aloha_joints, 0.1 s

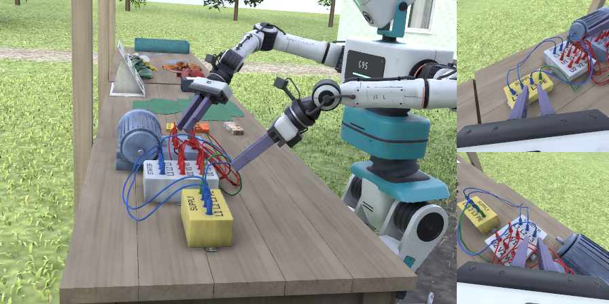R joints 103 27 -110 84 74 -39 42, 683 -61 994, 63 33 -71, 46 -89 0, 22. L joints 102 62 -106 92 99 -39 -5, 636 281 994, 60 -38 -71, -53 -85 0, 22. Torso joints 355. Base. Camera 1062 1375 1369, -33 -90 -29, -94 32 7
[1.773, 1.079, -1.855, 1.602, 1.725, -0.680, -0.090, 0.18, 1.800, 0.480, -1.926, 1.465, 1.297, -0.681, 0.730, 0.17, 0.355, 0.000, 0.000, 0.000]

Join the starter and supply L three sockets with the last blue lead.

[1.859, 1.148, -1.856, 1.682, 1.729, -0.762, -0.068, 0.49, 1.875, 0.533, -1.915, 1.569, 1.333, -0.742, 0.749, 0.49, 0.356, 0.000, 0.000, 0.000]
